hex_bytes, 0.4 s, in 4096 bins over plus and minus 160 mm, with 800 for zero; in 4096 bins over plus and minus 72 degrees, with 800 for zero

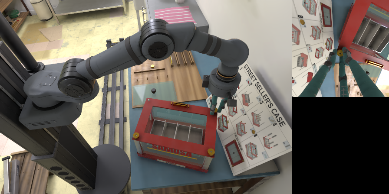R 223 673 456, 0 100 0, -68 0 -73, 23. Base. Camera 875, -8 77 63, 99 10 0

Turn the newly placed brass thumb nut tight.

8097FC7FC8047FCA0DFFF800800800
